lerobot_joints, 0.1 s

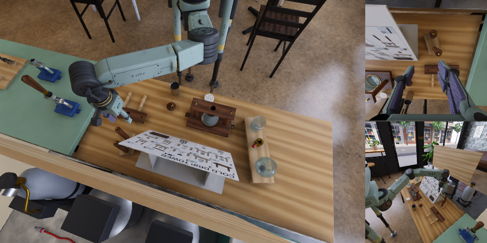R joints -28 113 88 75 68 98 -52, 792 -121 236, 0 1 -100, 4 -100 -1, 55. Torso joints 582. Base. Camera 968 213 843, -36 -15 -92, -32 95 -3
{"j1.pos": -27.7, "j2.pos": 113.0, "j3.pos": 88.2, "j4.pos": 74.9, "j5.pos": 68.3, "j6.pos": 98.0, "j7.pos": -51.5, "grip.pos": 46, "t1.pos": 581.9, "forward.pos": 0.0, "left.pos": 0.0, "turn_left.pos": 0.0}

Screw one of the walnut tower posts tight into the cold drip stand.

{"j1.pos": -20.4, "j2.pos": 111.2, "j3.pos": 92.3, "j4.pos": 68.2, "j5.pos": 69.9, "j6.pos": 95.6, "j7.pos": -61.4, "grip.pos": 46, "t1.pos": 581.8, "forward.pos": 0.2, "left.pos": 0.0, "turn_left.pos": 0.0}
